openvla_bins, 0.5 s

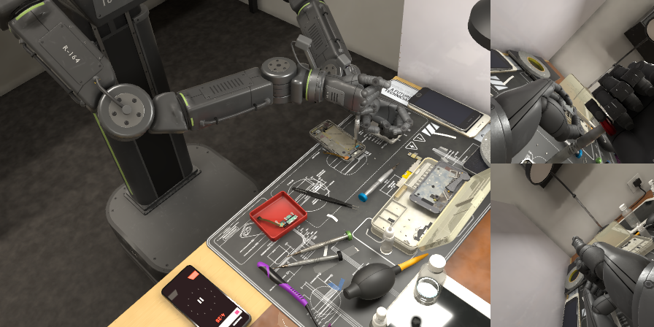R 261 -152 894, 94 -30 18, 34 68 -65, 0, tips 46 84 65, 19 39 47, 4 38 45, -11 35 39, -24 37 53. L 261 -54 911, -20 75 -63, -97 -8 21, 12, tips 14 -22 90, 14 -57 91, 5 -36 62, -8 -33 55, -18 -33 50. Base. Camera 763, -11 -65 -75

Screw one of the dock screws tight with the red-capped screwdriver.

128 128 129 128 128 128 0 128 128 128 128 128 128 128 128 128 128 128 128 128 128 128 128 128 128 128 128 128 37 128 128 128 128 128 128 128 128 128 128 128 128 128 128 128 128 128 128
